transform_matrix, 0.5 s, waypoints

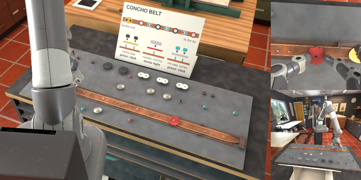R 531 134 59, 0 0 -100, 30 95 0, 28, tips 0 -23 176, 30 94 177, 0 28 177, -30 94 176. Base. Camera -344 -231 958, 69 5 -73, 7 -100 1
matrix: -0.953 0.301 0.001 0.531 0.301 0.953 -0.002 0.134 -0.002 -0.001 -1.000 0.059; gripper: 0.028; thumb: 0.000 -0.023 0.176; index: 0.030 0.094 0.177; middle: 0.000 0.028 0.177; ring: -0.030 0.094 0.176
base: 0.000 0.000 0.000

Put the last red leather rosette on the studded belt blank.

matrix: -0.954 0.300 -0.001 0.529 0.300 0.954 -0.005 0.134 -0.001 -0.005 -1.000 0.041; gripper: 0.013; thumb: 0.000 -0.018 0.174; middle: 0.000 0.022 0.176
